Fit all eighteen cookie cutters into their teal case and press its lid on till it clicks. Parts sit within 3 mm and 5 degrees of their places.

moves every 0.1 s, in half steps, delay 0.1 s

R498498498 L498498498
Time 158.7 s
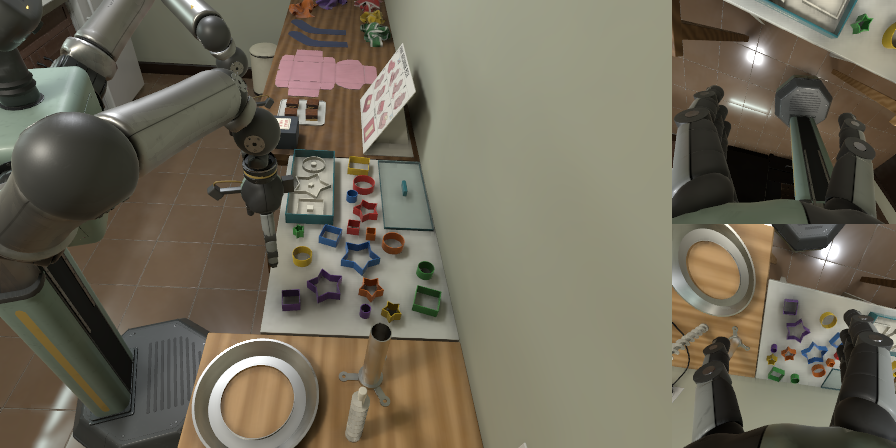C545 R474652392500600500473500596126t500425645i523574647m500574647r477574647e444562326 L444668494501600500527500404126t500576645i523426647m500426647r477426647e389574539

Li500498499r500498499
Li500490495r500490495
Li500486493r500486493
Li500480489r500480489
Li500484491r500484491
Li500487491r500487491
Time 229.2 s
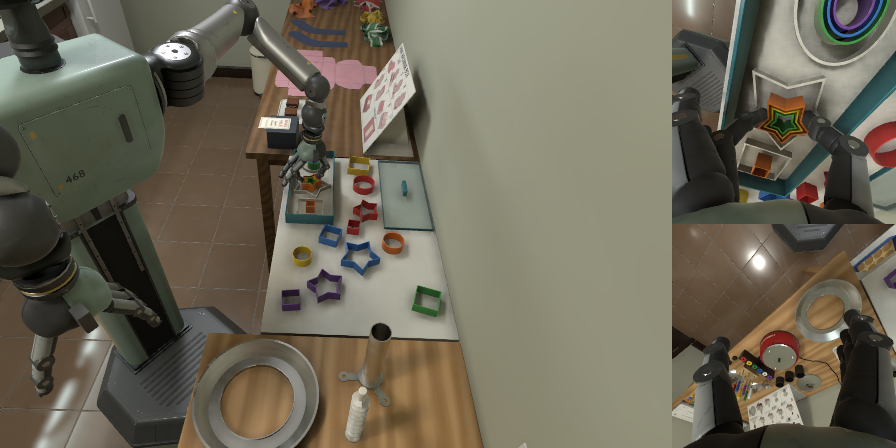C545 R424638320500600500562500578126t500425645i523574647m500574647r477574647e352548306 L490715520495600500595505531037t500529645i523407637m500475646r477407636e441601549

Lt500501500m500499500
hold
Lt500502500m500499500
Lm500499500
L498496500t500504500m500497500
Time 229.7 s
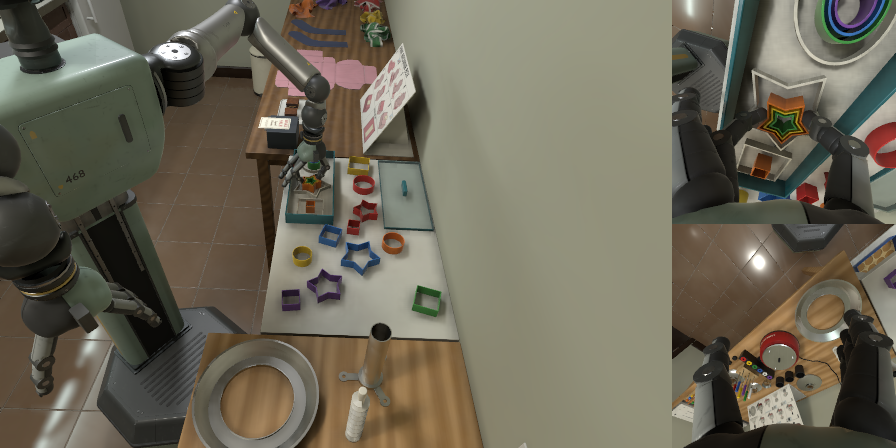C545 R424638320500600500562500578126t500425645i523574647m500574647r477574647e352548306 L490715520495600500595505531040t500530645i523407637m500473647r477407636e441601549

L498490500t500507500i500497498m500492500r500497498
L498470500t500506500i500494495r500494496
L500450498500502500500i500493494m500494500r500493495
L506458487500508500500i500494495r500494495
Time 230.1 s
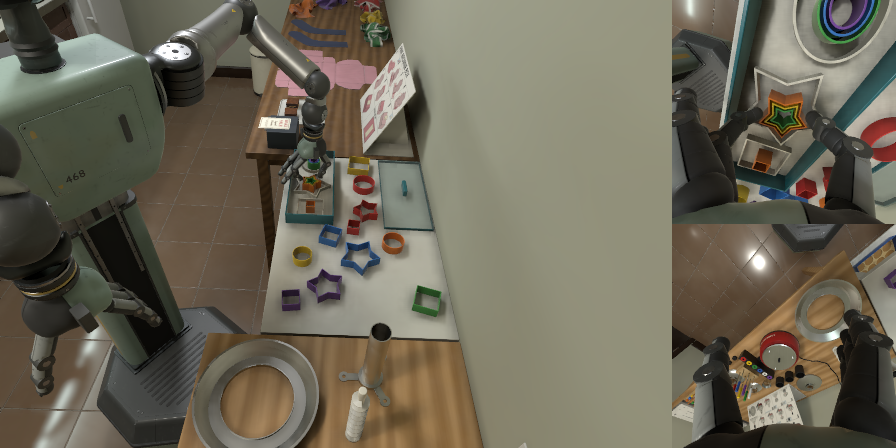C545 R424638320500600500562500578126t500425645i523574647m500574647r477574647e352548306 L491711520495600500595505531052t500536645i523404634m500467647r477402633e440600549

L518478468500514502500i500495496
L538492444500518502500r500498498e562516484
L553496425500518500500r500497497e579524475
L557498416500516500500
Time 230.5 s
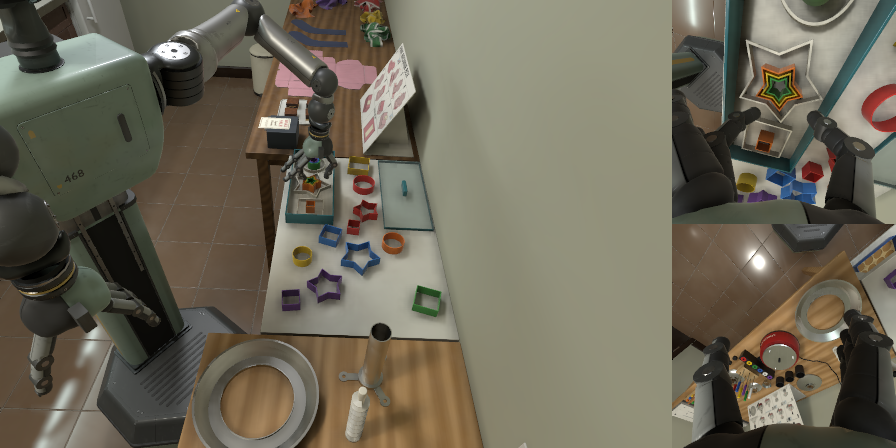C545 R423638320500600500562500578126t500425645i523574647m500574647r477574647e352548306 L497707511494600500598505520054t500537645i523398629m500465647r477400632e445600548

L555498416500516500500
L555496416500518500500r500496496
L555496416500518500500
L557498416500516500500r500497498
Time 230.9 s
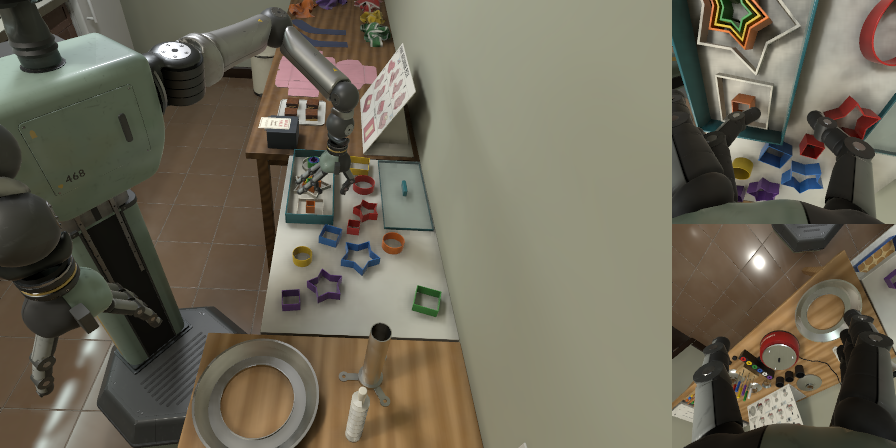C545 R424638320500600500562500578126t500425645i523574647m500574647r477574647e352548306 L510707493494600501600506507054t500537645i523397629m500465647r477400631e464604539

L558498418500516500500
L549498428500516500500
L541500439500516500500
L528510456500518500500
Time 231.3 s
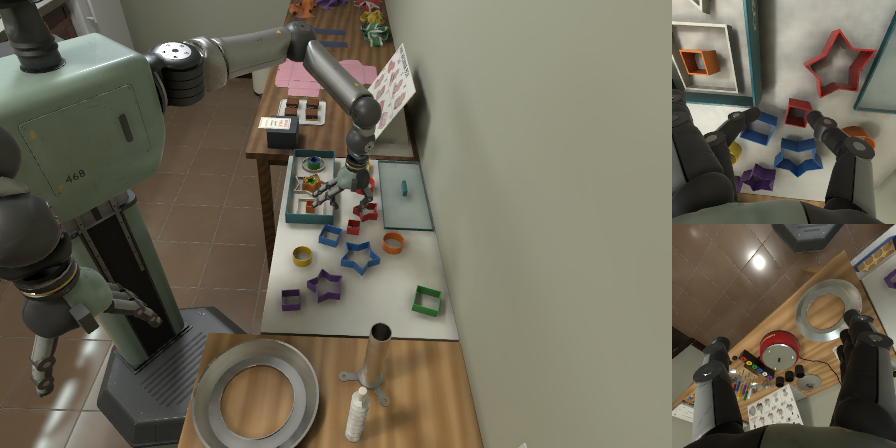C545 R424638320500600500562500578126t500425645i523574647m500574647r477574647e352548306 L522707476493600501600507495055t500537645i523397629m500465647r477398630e481607526

L517520472500516500500
L508516486500510498500
hold
hold
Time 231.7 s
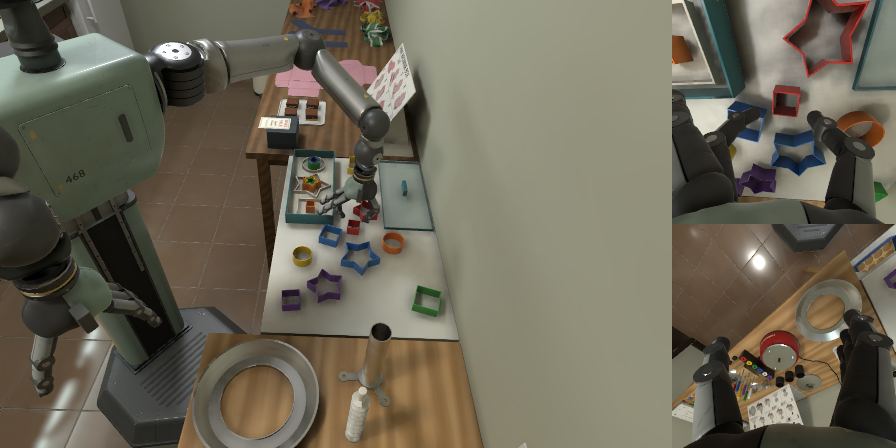C545 R424638320500600500562500578126t500425645i523574647m500574647r477574647e352548306 L526711470493600502599507485055t500537645i523397629m500465647r477398629e487610519

hold
L498512500t500498500m500502500
L498526500t500495500m500505500
L498532498
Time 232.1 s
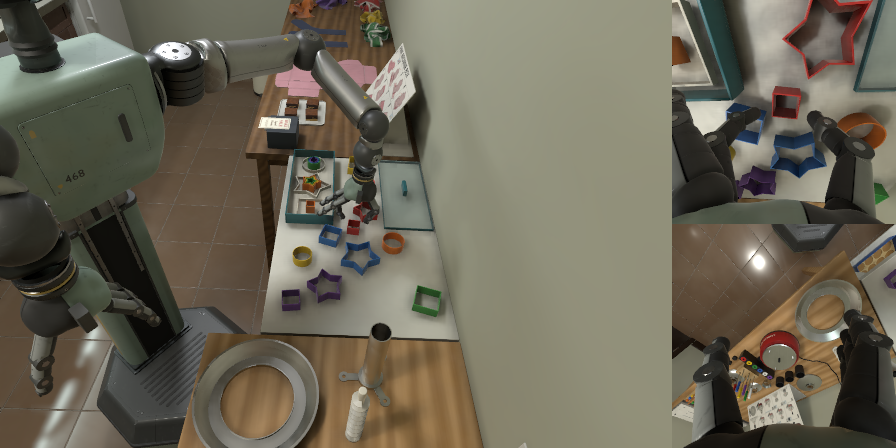C545 R423638320500600500562500578126t500425645i523574647m500574647r477574647e352548306 L526713470494600502599507485053t500536645i523397629m500465647r477398629e487610519

L498530498t500495500m500505500
L496518501t500495500m500505500
Lt500495500m500505500
Lt500495500m500505500
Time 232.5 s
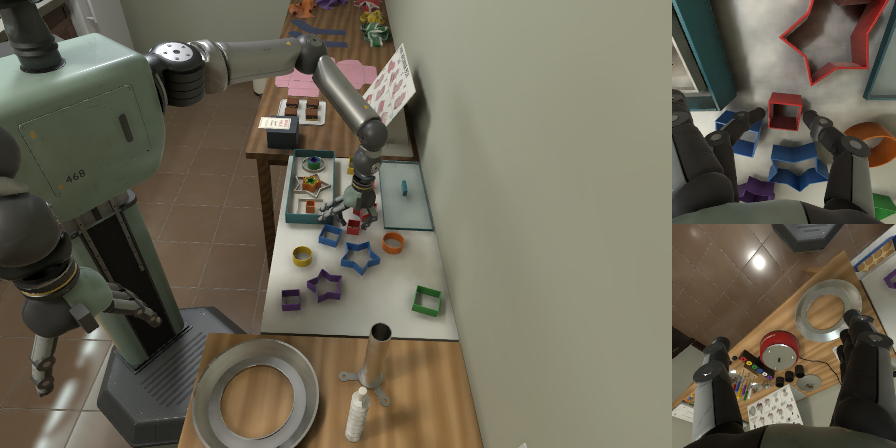C545 R424638320500600500562500578126t500425645i523574647m500574647r477574647e352548306 L526718470494600502599507485042t500531645i523397629m500471647r477398629e488612517

Lt500495500m500505500
Lt500495500m500505500
Lt500499500m500501500
Lt500498499i500502502m500505498r500502502
L498494500i500505504r500505504
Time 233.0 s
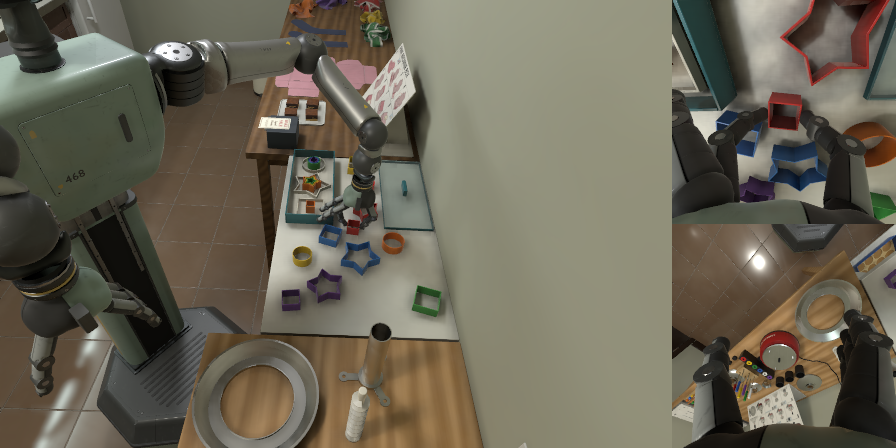C545 R424638320500600500562500578126t500425645i523574647m500574647r477574647e352548306 L526718470494600502599507485035t500527645i523397629m500475647r477398629e488612517

L498470500t500496499i500506505m500506498r500506505
L498442500i500506505m500505499r500505504
L499426504500498500500i500505504r500505504
L496426511500496500500
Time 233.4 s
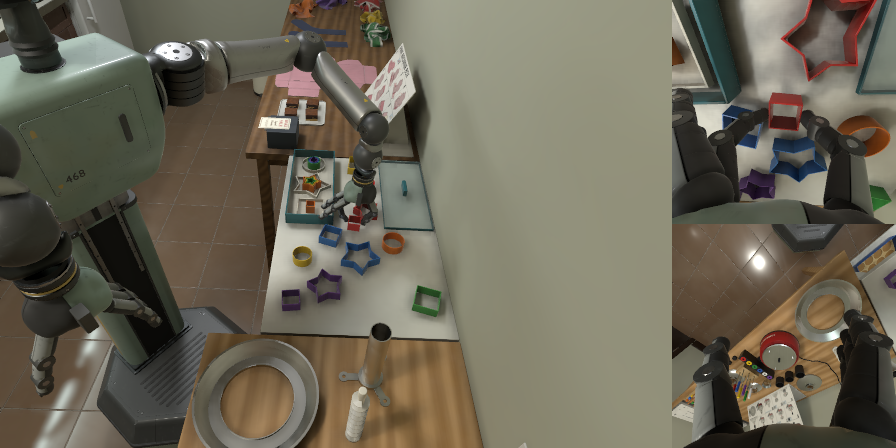C545 R424638320500600500562500578126t500425645i523574647m500574647r477574647e352548306 L527712470494600502599506485034t500527645i523403634m500476646r477403633e487610519

L491454526502494500500
L483484540502494500500
L464498545500494500500
L443500545500494500500
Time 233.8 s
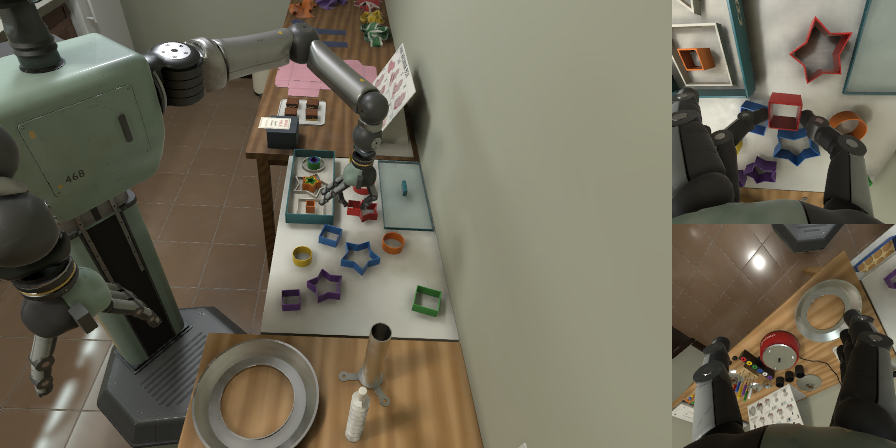C545 R424638320500600500562500578126t500425645i523574647m500574647r477574647e352548306 L525702476494600502599506489034t500527645i523406636m500476646r477406636e483607524

L422498541500494500500
Re504502499 L407498536500494502500e436494551
L400498529498494502500
L402500522498494500500
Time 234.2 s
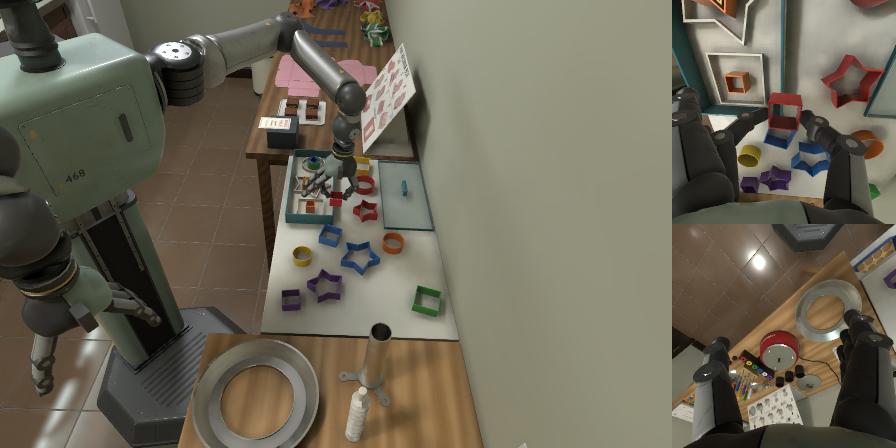C545 R424638320500600500562500578126t500425645i523574647m500574647r477574647e352548305 L509702485494600502600506494034t500527645i523406636m500476646r477406636e470605535

L424512516500494500500
L451520509500494502500e481486510
L474516503500496502500
hold
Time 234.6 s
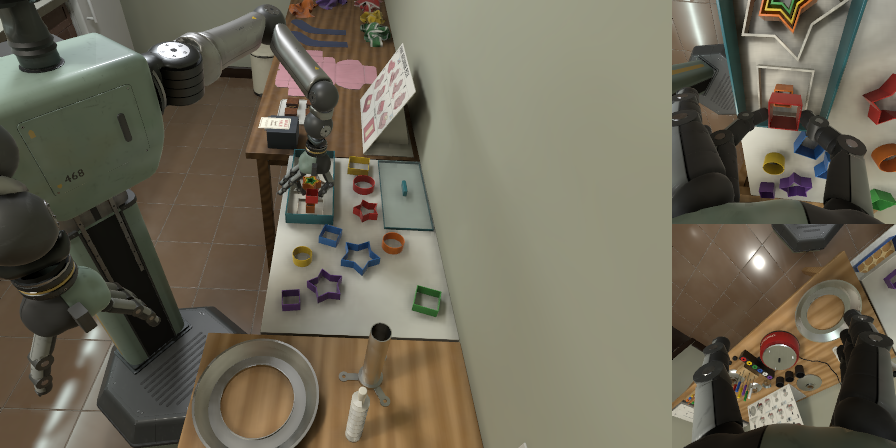C545 R423638320500600500562500578126t500425645i523574647m500574647r477574647e352548305 L493705489494600501600506498034t500527645i523406636m500476646r477406636e460603542

hold
hold
L498500500
L500504500502500500500
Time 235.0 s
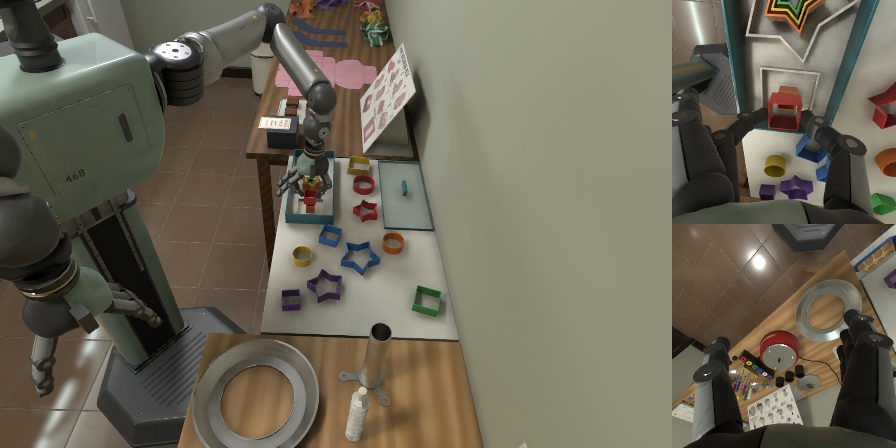C545 R424638320500600500562500578126t500425645i523574647m500574647r477574647e352548305 L492705489493600501600507499034t500527645i523406636m500476646r477406636e460602542

L500514500
L498522498
L498526498
L498528500
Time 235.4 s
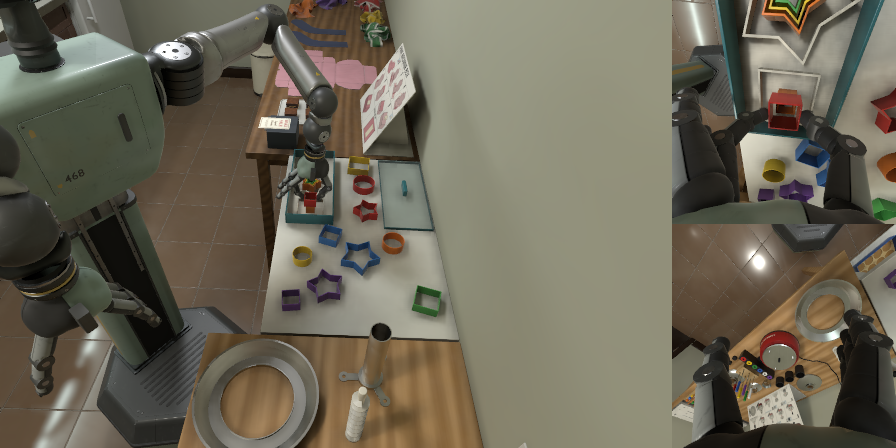C545 R424638320500600500562500578126t500425645i523574647m500574647r477574647e352548305 L493709489493600502600507499034t500527645i523406636m500476646r477406636e462603541

L496526501
L498520498
L498510498
L498502500
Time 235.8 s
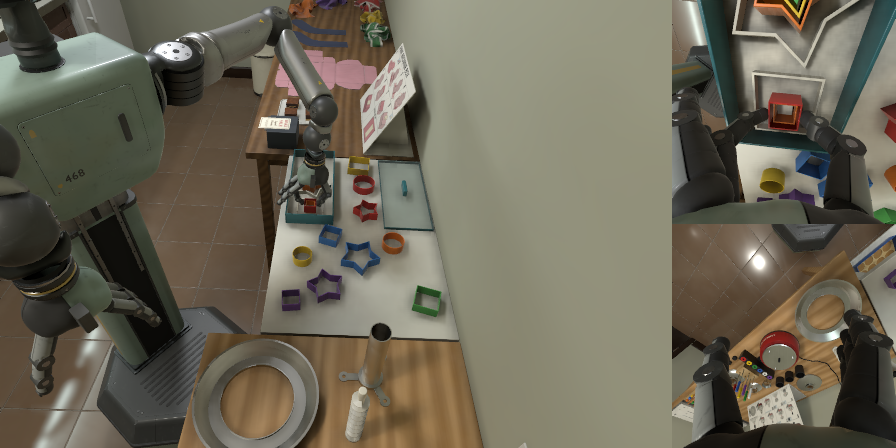C545 R424638320500600500562500578126t500425645i523574647m500574647r477574647e352548305 L493715489493600502600507499034t500527645i523406636m500476646r477406636e464603539

hold
hold
L496500501t500497499m500504499r500501500
L496502501502502498500t500499500m500501500r500501500
L498500500t500501500m500499500r500499500
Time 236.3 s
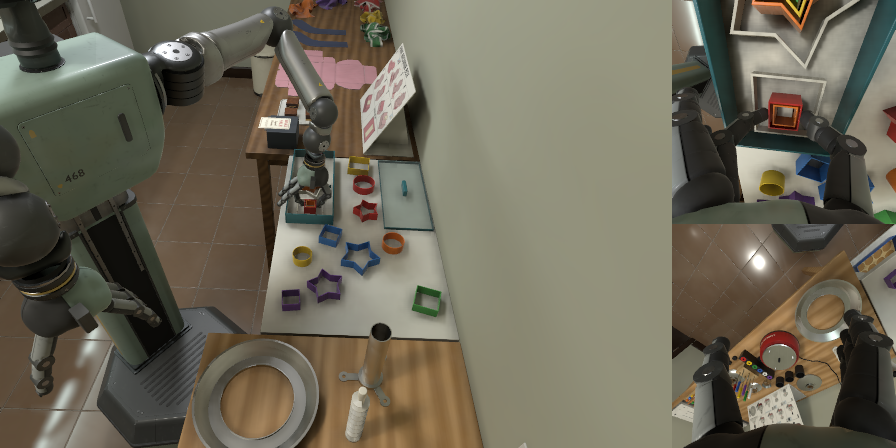C545 R424638320500600500562500578126t500425645i523574647m500574647r477574647e352548305 L493715489494600502600506499034t500527645i523406636m500476646r477407637e464603539

L498498498500500500500
Lt500501500m500499500
Lt500502500m500499500
L498496500t500504500m500497500r500499499
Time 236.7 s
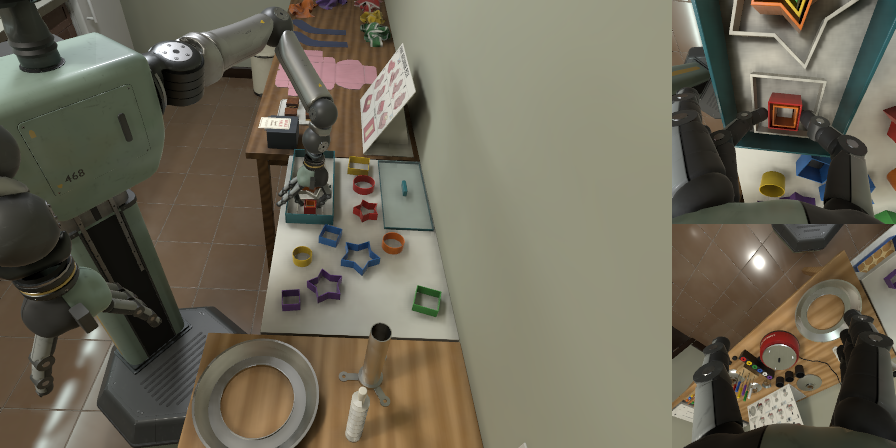C545 R424638320500600500562500578126t500425645i523574647m500574647r477574647e352548305 L493716489494600503600506499037t500528645i523406636m500474647r477406636e465604539

L498490500t500507500i500497498m500493500r500496497
L498470500t500509500i500495496m500490500r500493494
L497450496t500511500i500494495m500489500
L499460484i500495495r500493494
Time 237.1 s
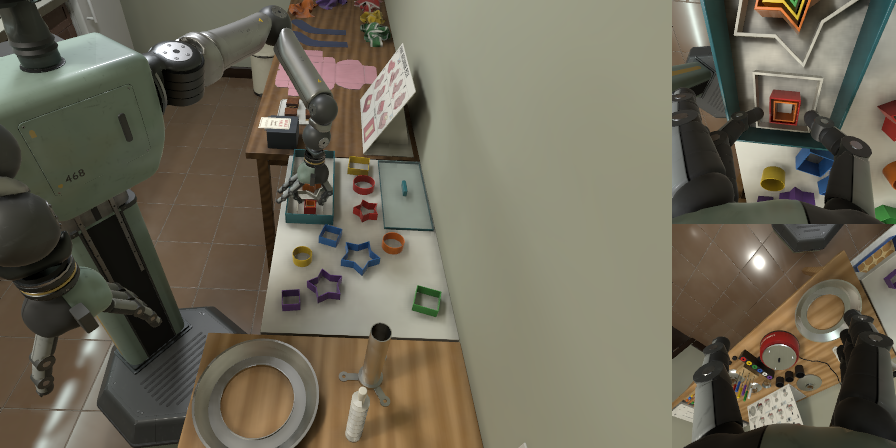C545 R424638320500600500562500578126t500425645i523574647m500574647r477574647e352548305 L493711489494600503600506499050t500535645i523403634m500467647r477404635e463603540

L501480463500498500500i500496496m500495500r500493494
L504492434500496500500r500496496
L506496411r500498498
L502498402500498500500i500499499r500499499
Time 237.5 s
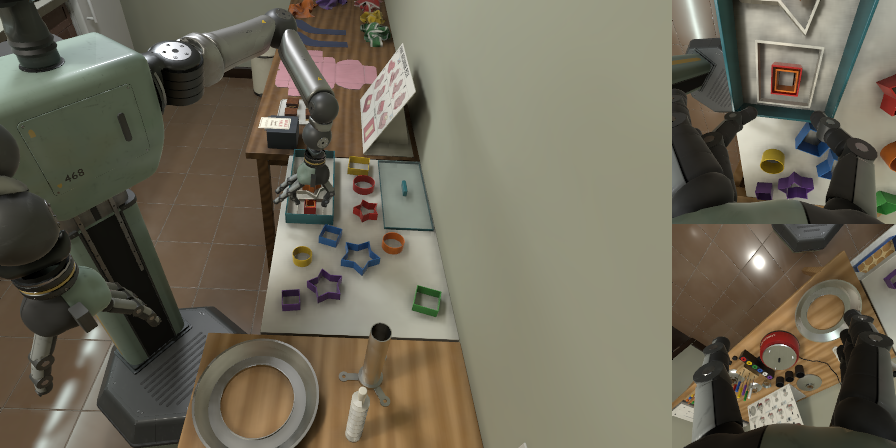C545 R423638320500600500562500578126t500425645i523574647m500574647r477574647e352548305 L494707478494600502600506500063t500541645i523398630m500461647r477399630e468604537

L500498402500496500500
L496498405500496500500
L494498405500496500500
L492498406
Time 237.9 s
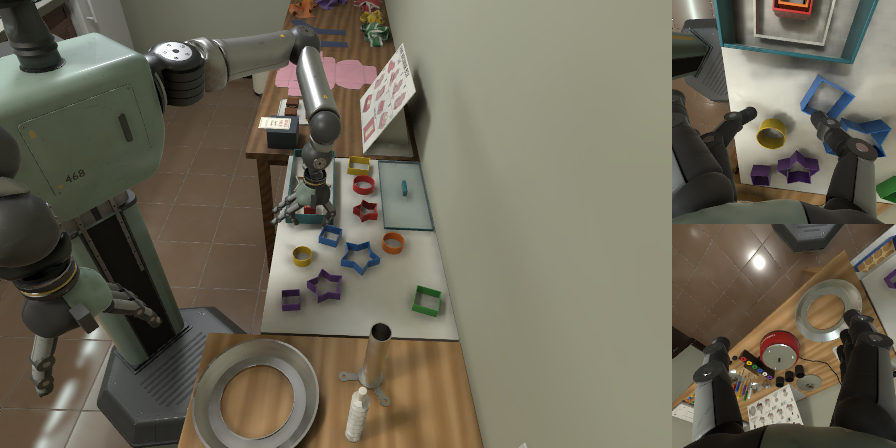C545 R424638320500600500562500578126t500425645i523574647m500574647r477574647e352548305 L494707457494600502600506503063t500541645i523398629m500460647r477397629e484609523

L490498406500498500500e559512414
L489498407500496500500e554510408
L487496407e549496405
L481498410500498500500e544486400
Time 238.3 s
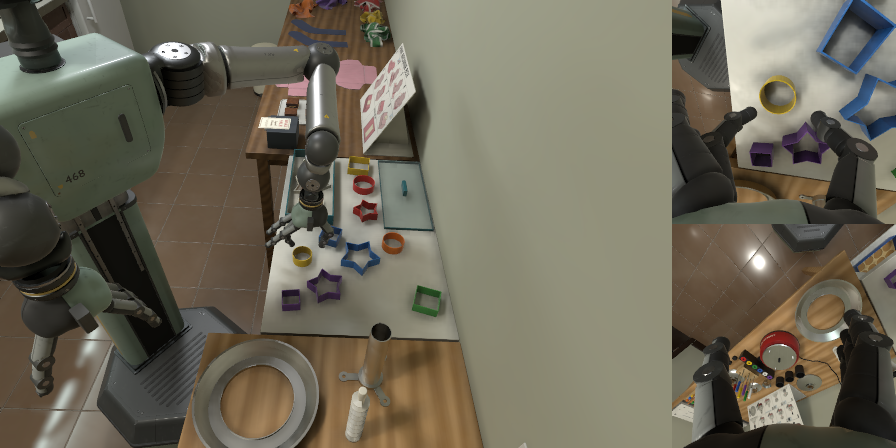C545 R424638320500600500562500578126t500425645i523574647m500574647r477574647e352548305 L492707435494600502600506505063t500541645i523398629m500460647r477397629e496612505

L481496410500496498500e538476399
L479498410e531478394
L478498415500498500500
L477498423500496500500
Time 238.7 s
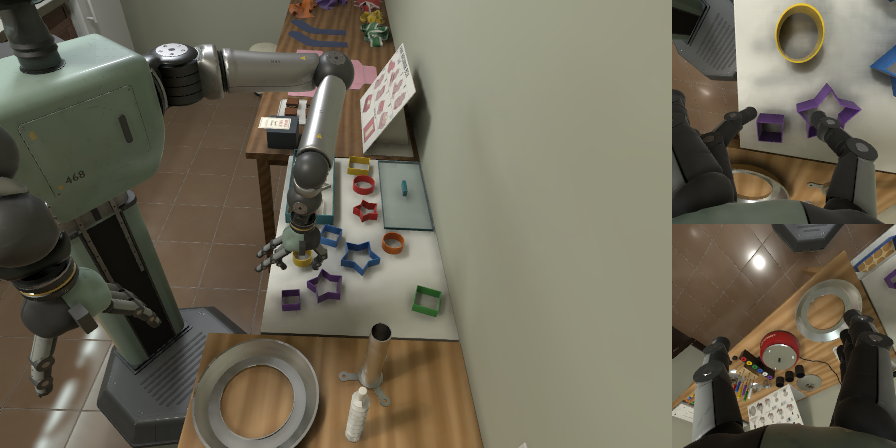C545 R423638320500600500562500578126t500425645i523574647m500574647r477574647e352548306 L489707415495600502600505507063t500541645i523398629m500460647r477397629e505608483

L480500437
L483512454498498500500
L489522474498498500500
L494516489
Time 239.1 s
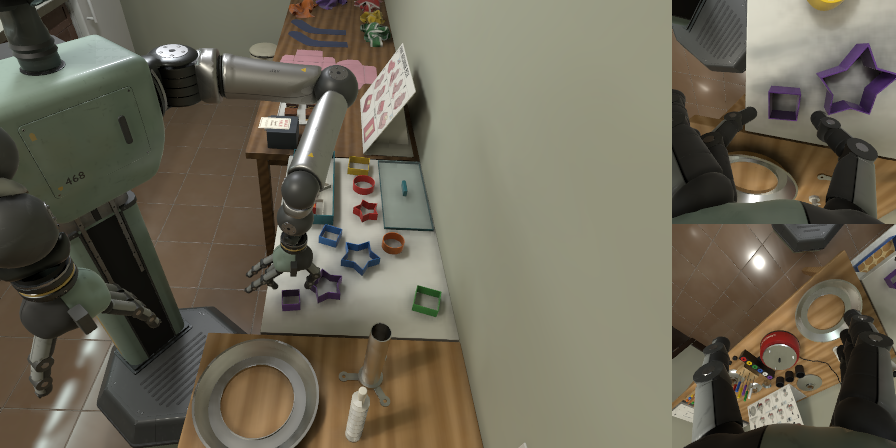C545 R423638320500600500562500578126t500425645i523574647m500574647r477574647e352549306 L485709402494600501599505510063t500541645i523398629m500460647r477397629e506610467

hold
hold
hold
hold
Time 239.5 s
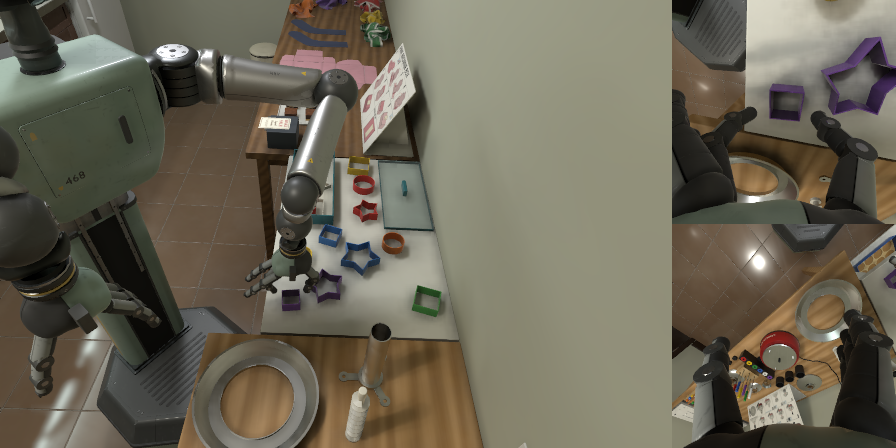C545 R423638320500600500562500578126t500425645i523574647m500574647r477574647e352549306 L485711402495600501599505510063t500541645i523398629m500460647r477397629e506611465

L500500500
L500500502
hold
hold
hold
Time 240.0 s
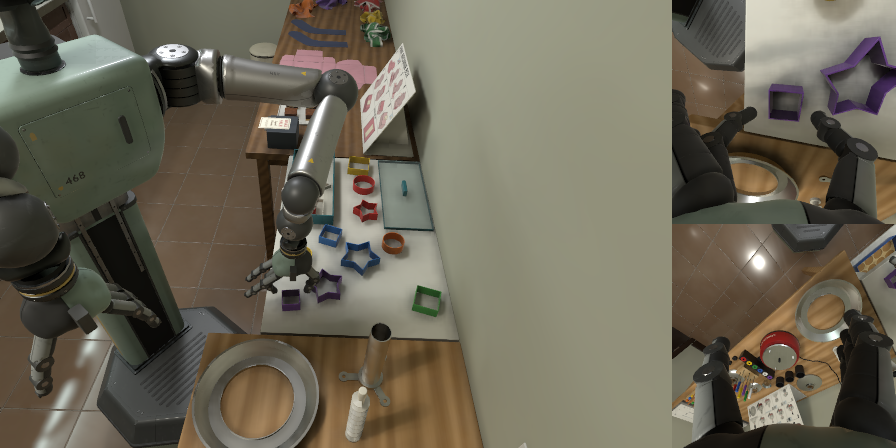C545 R423638320500600500562500578126t500425645i523574647m500574647r477574647e352549306 L485711402495600501599505510063t500541645i523398629m500460647r477397629e506611466

L498512500498498498500t500497500m500504500
L498526498495498497500t500495500m500505500
L498534498m500505500
L500532500t500495500m500505500
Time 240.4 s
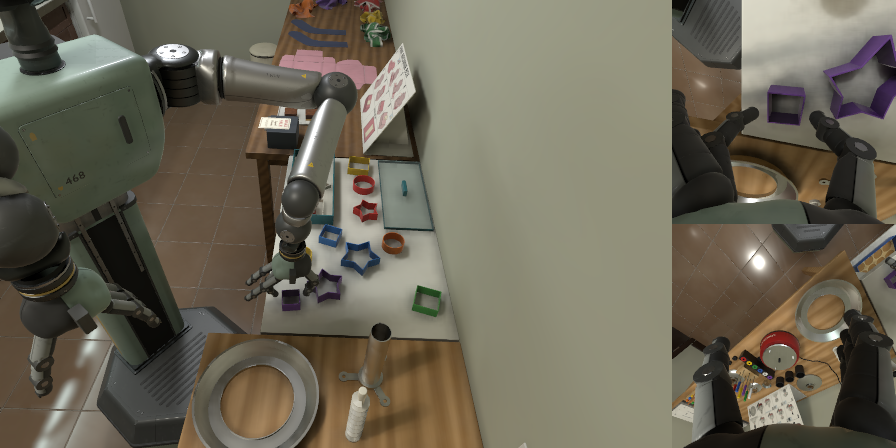C545 R423638320500600500562500578126t500425645i523574647m500574647r477574647e352549306 L485715401496600499599504511058t500539645i523398629m500464647r477397629e506613466

L498518500t500495500m500505500
L498504500t500495500m500505500
Lt500495500m500505500
Lt500495500m500505500
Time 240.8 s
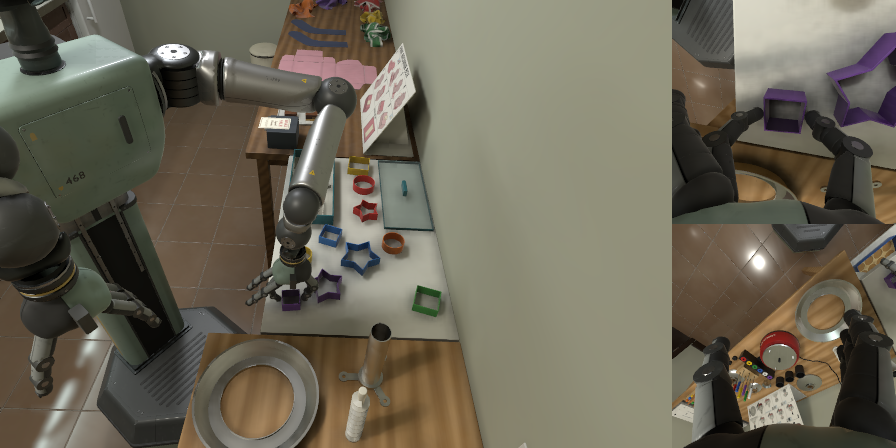C545 R423638320500600500562500578126t500425645i523574647m500574647r477574647e352549306 L485718401496600499599504511048t500534645i523398629m500469647r477397629e506616465

Lt500495500m500505500
Lt500499499m500503499
Lt500498499i500501501m500505498r500503503
L498494502i500502502r500505504
L498470502t500496499i500503503m500505499e502476502
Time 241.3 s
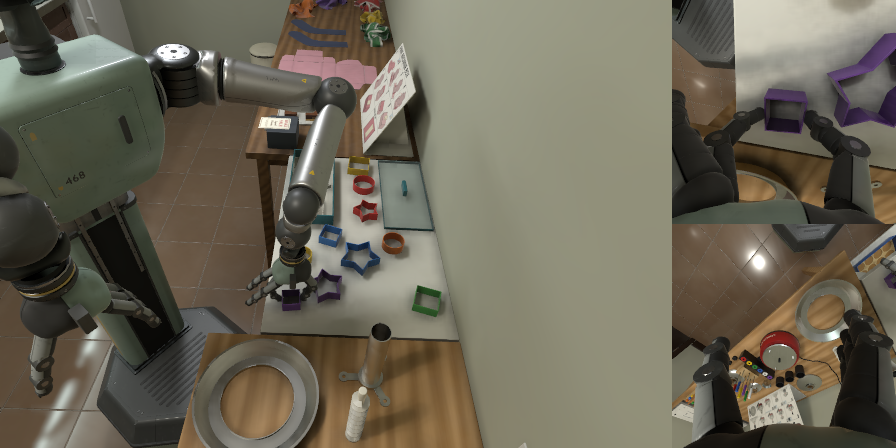C545 R423638320500600500562500578126t500425645i523574647m500574647r477574647e352549306 L485718401496600499599504511044t500532645i523398629m500471647r477398629e506616465

L498442502i500503503r500503503e503464504
L500426510i500504503r500505503
L501428526t500496500i500505504r500505503e502452530
L505456560500502500500e497456560
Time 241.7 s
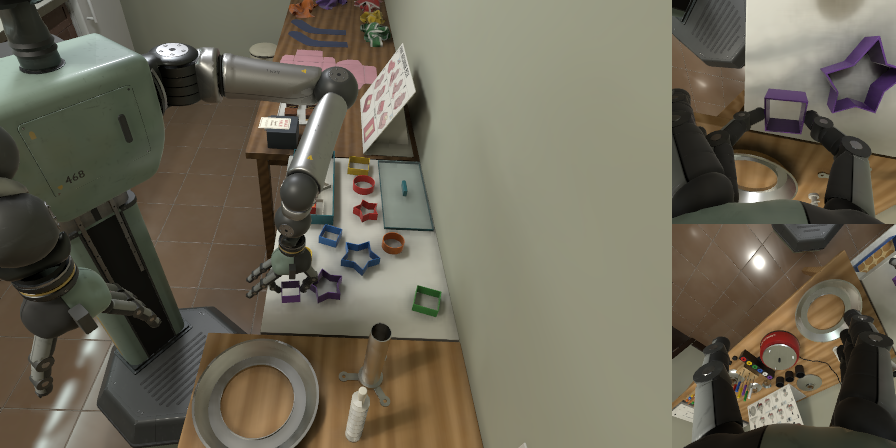C545 R423638320500600500562500578126t500425645i523574647m500574647r477574647e352548305 L485708402496600499599504511043t500532645i523401632m500471646r477403634e506609468

L508484594500504500500i500503503r500501501e487480592
L507498611500504502500i500503502e478496610
L507500613500504502500e469500614
L509500610500504500500
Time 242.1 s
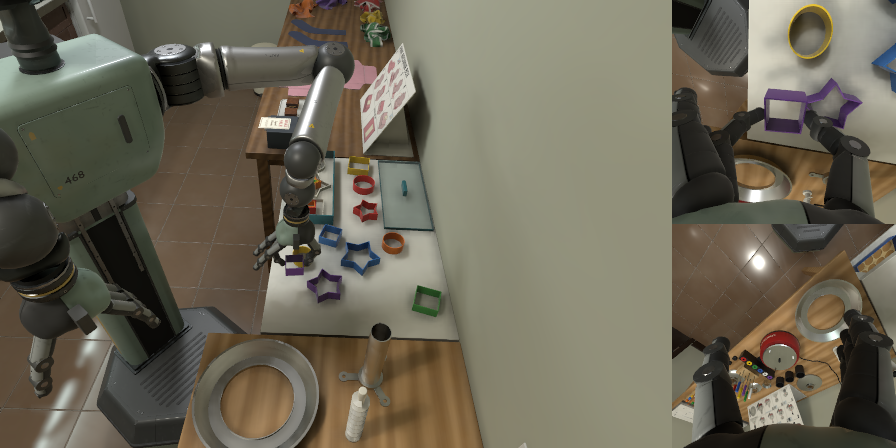C545 R423638320500600500562500578126t500425645i523574647m500574647r477574647e352548305 L486702420496600499600504508043t500532645i523405636m500471646r477406636e504603487

L508500608500504498500
L506500607
L508498608502504500500
L508498608500504500500
